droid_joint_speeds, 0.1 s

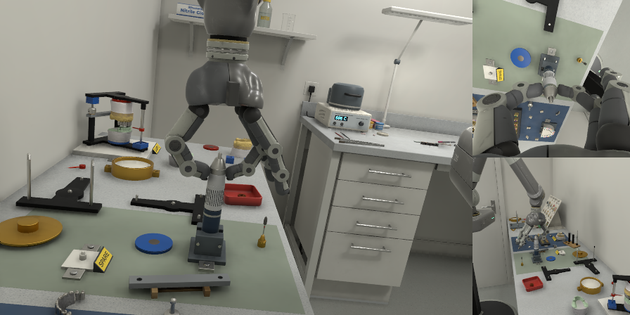R joints 7 23 4 124 -17 41 140, 478 -35 993, -5 -3 -100, -85 -52 6, 23, tips 0 -26 158, 30 98 175, 0 20 160, -30 95 176. Torso joints 851. Camera 293 502 1181, 28 -92 -26, -94 -32 13

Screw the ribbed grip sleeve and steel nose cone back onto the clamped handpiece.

[0.32, -0.01, 0.38, 0.06, -0.28, -0.11, -1.19, 0.77, 0.000, 0.000, 0.000, 0.000, 0.072, -0.046, 0.000, 0.032, -0.005, 0.000, 0.081, -0.045, 0.008]
